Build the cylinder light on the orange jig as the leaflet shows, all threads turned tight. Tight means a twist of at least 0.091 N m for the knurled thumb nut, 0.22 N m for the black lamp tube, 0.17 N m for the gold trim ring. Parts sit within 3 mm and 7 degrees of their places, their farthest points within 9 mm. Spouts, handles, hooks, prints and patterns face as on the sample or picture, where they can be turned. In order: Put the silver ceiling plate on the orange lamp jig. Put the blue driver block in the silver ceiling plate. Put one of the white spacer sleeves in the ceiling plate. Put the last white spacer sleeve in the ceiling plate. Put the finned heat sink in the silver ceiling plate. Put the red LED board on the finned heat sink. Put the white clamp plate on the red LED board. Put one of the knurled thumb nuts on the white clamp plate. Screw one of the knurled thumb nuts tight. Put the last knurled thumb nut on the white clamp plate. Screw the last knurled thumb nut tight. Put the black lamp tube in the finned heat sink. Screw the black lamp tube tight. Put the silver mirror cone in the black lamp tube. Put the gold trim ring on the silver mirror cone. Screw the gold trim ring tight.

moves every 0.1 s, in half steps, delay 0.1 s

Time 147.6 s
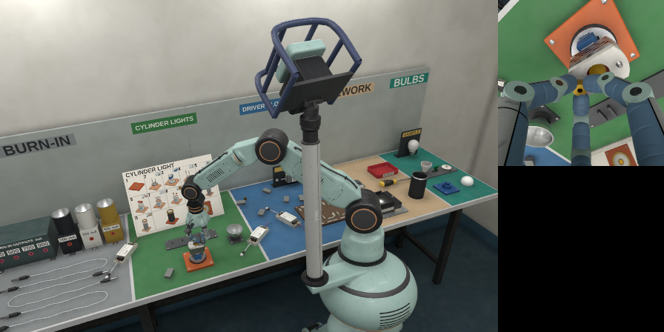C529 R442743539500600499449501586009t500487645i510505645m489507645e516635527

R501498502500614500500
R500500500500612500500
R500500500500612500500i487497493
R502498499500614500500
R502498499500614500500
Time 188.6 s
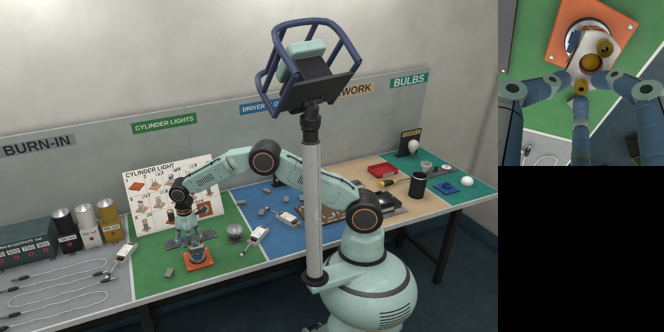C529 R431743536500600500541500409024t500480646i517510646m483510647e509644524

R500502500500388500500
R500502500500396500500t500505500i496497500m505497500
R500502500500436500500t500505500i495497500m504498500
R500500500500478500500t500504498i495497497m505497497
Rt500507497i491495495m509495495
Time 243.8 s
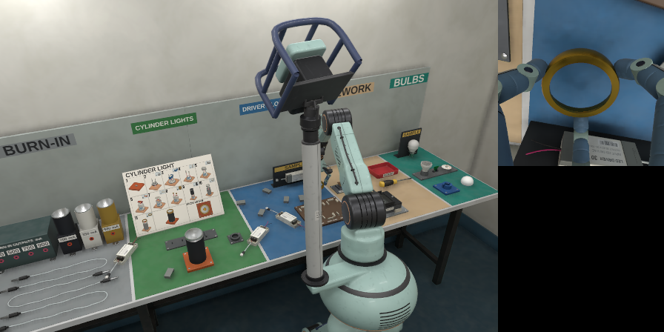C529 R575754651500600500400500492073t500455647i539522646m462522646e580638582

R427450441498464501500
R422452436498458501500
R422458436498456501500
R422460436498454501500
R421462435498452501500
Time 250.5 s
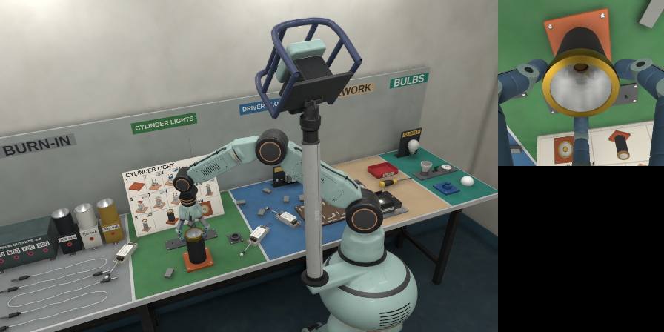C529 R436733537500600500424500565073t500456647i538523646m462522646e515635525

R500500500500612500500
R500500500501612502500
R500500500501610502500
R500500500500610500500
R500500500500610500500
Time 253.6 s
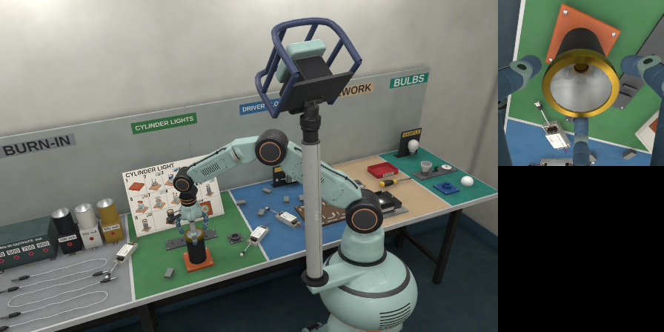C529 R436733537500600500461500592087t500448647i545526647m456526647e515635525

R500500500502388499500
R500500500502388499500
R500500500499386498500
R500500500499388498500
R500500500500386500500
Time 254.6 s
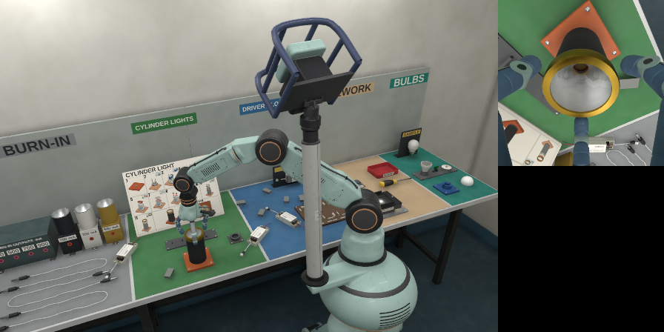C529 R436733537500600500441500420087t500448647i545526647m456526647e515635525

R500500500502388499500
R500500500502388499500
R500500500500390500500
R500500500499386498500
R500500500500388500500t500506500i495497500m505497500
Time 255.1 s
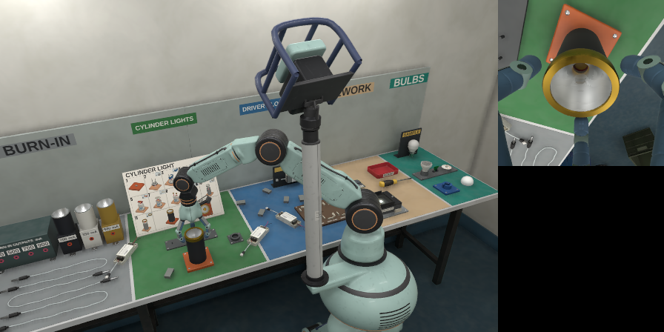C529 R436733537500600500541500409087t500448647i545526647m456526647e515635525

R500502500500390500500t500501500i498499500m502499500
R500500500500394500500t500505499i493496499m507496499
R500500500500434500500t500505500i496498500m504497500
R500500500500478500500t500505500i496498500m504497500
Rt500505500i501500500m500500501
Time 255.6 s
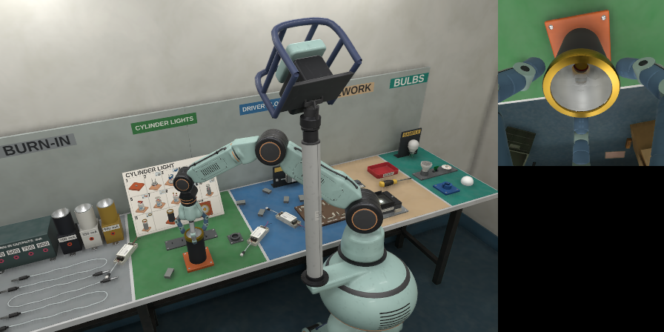C529 R436733537500600500595500467076t500454647i540523646m460523646e515635525

Rt500503499i495496499m505497499
R500500500500508500500t500507499i489493498m511494498
R500500500500548500500t500509498i485491497m515492497
R500500500500588500500i487493498m513493498
R500500500500608500500i488494498m512494498
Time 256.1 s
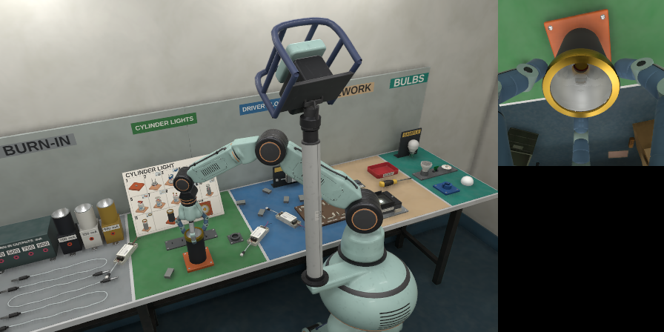C529 R436733537500600500584500446073t500455646i539522646m462522646e515635525

R500500500500610500500t500508499m511494498
R500500500500610500500i489495498
R500500500500610500500t500507499m510494498
R500500500500610500500
R500500500501610502500
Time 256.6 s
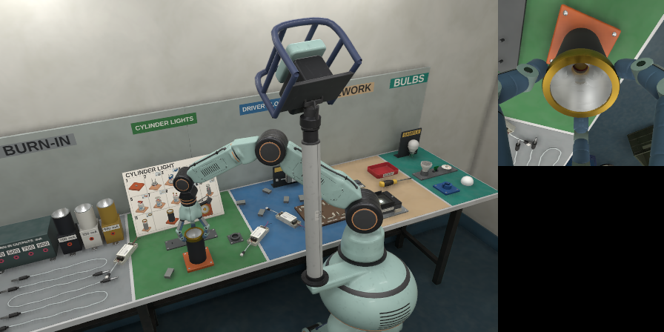C529 R436733537500600500496500400073t500455646i539522646m462522646e515635525

R500500500501610502500
R500500500500612500500
R500500500500612500500
R500500500500612500500
R500500500500610500500
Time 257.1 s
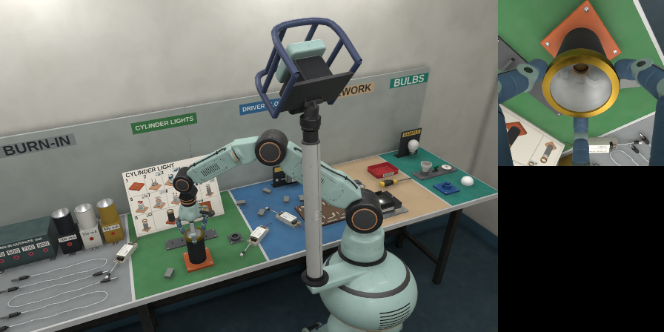C529 R436733537500600500412500453073t500455646i539522646m462522646e515635525

R500500500501610502500
R500500500501610502500
R500500500499612503500
R500500500498612501500
R500500500500608500500
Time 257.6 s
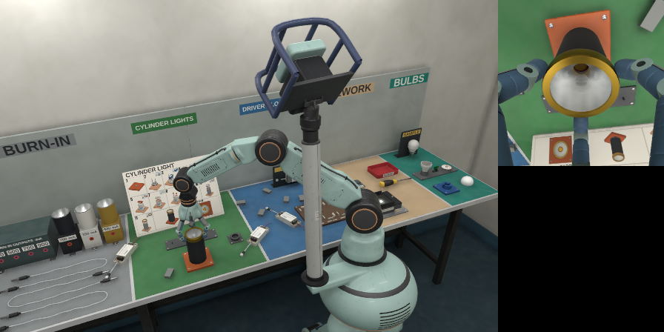C529 R436733537500600500415500553073t500455646i538522646m461522646e515635525

R500500500500598500500
R500500500501588502500
R500500500501570502500
R500500500500558500500
R500500500500532500500
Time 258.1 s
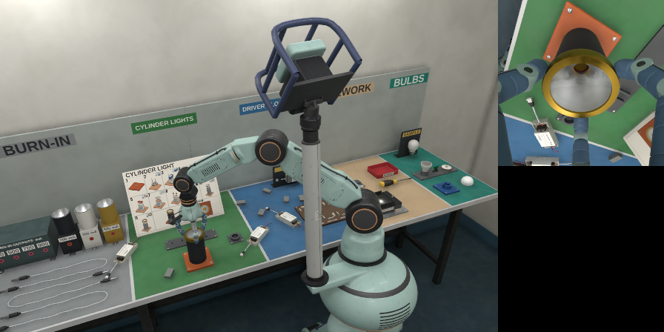C529 R436733537500600500485500599073t500455646i540520646m463524646e515635525

Ri487500498m509491498
Rm507489498
R500500500500502500500i486502498
Rt500505499i491499499m506493499
Rt500502500i498498500m502497500
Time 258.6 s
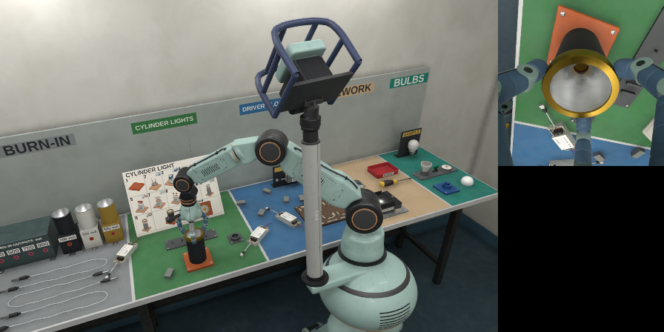C529 R436733537500600500488500599073t500455646i538523646m463525646e515635525

Rt500499500i503498500m499501500
Rt500497500i504500500m497502500
Rt500495500i505501500m496503500
Rt500491500i508505500m491503500
Rt500493500i506505500m492501500
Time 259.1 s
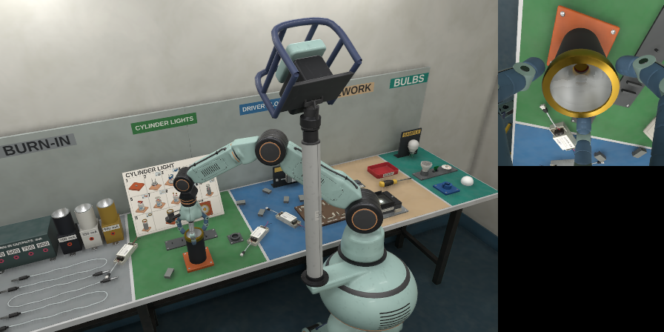C529 R436733537500600500489500599084t500449646i544523646m459528646e515635525

Rt500496500i503504500
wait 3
Rm500499500
hold
hold
R500490500
R500478500
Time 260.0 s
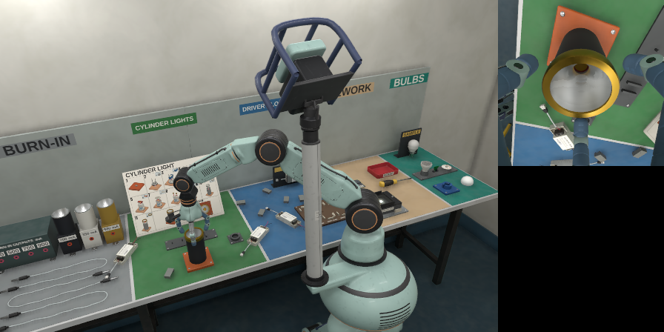C529 R436733537500600500489500599093t500445646i547527646m453527646e515635525

R500470500
R502466499501500502500
R508468498504496512500
R518472495506492521500
R524470494509490527500
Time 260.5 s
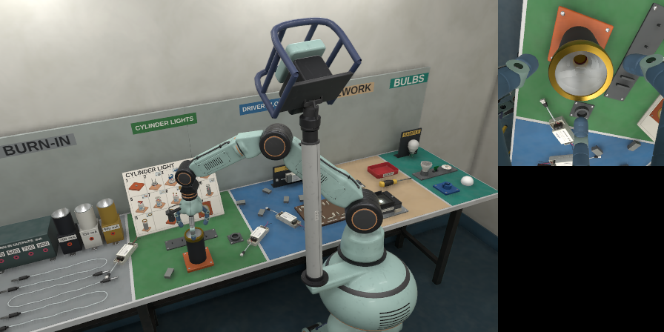C529 R437724537491600503486496599093t500445646i547527646m453527646e522626524

R524470494509488527500
R522470495510488529500
R522470495508488529500
R524470494508488529500
R522472495509490527500
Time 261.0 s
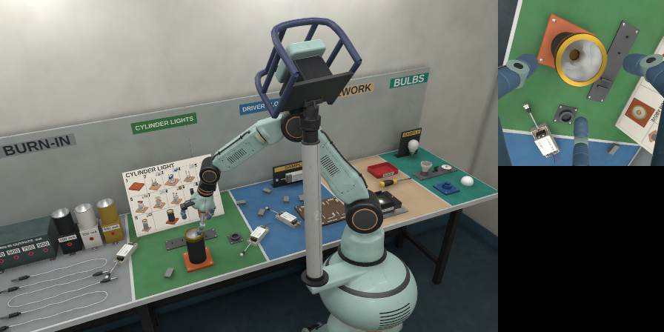C529 R443716536464593509479483596093t500445646i547527646m453527646e539611522

R520476494507492523500
R514482497505492518500
R508490498503496510500
R502496499502498504500
hold
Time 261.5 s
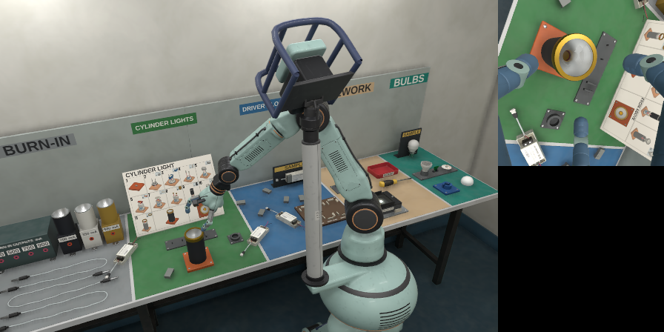C529 R446711535451587511476475594093t500445646i547527646m453527646e547606521

hold
hold
hold
hold
hold
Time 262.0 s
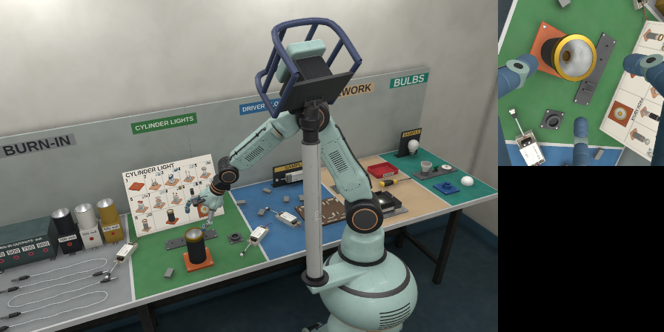C529 R446711535451587511476475594093t500445646i547527646m453527646e547606521

hold
hold
hold
hold
hold
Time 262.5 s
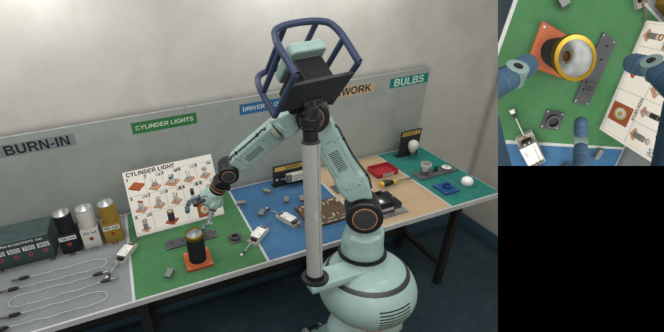C529 R446712535451587511476475594093t500445646i547527646m453527646e547606521

done
